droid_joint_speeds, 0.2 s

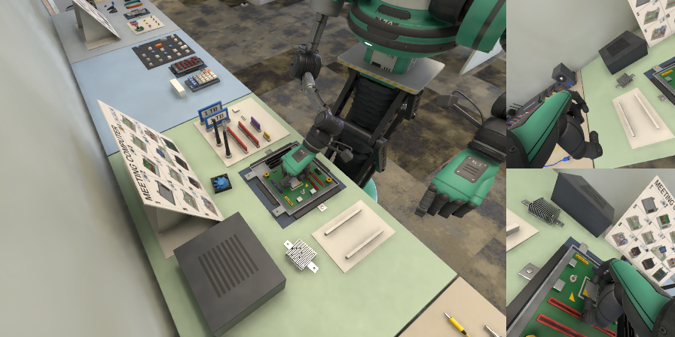R joints 20 5 -52 91 -17 -82 64, 449 17 8, 3 -3 -100, 98 -21 4, 19, tips 16 23 106, 17 69 108, 6 45 64, -10 42 57, -22 41 52. L joints -6 57 12 129 49 -79 26, 414 329 214, 1 0 -100, -100 2 -1, 24, tips 17 -20 107, 16 -74 108, 6 -44 74, -10 -40 66, -21 -39 59. Torso joints 381. Base. Camera 846 295 703, -39 -47 -79, -72 69 -5

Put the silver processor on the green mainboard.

[-0.03, 0.04, 0.14, 0.05, 0.21, 0.07, -0.06, 0.87, 0.000, 0.000, 0.000, 0.002, 0.002, 0.005, 0.000, 0.000, 0.000, 0.000, 0.000, 0.000, 0.000, 0.000, 0.000, -0.01, 0.00, 0.01, 0.01, 0.00, 0.00, 0.00, 0.74, 0.000, 0.000, 0.000, 0.000, 0.000, 0.000, 0.000, 0.000, 0.000, 0.000, 0.000, 0.000, 0.000, 0.000, 0.000, 0.000, 0.000, 0.000, 0.00]
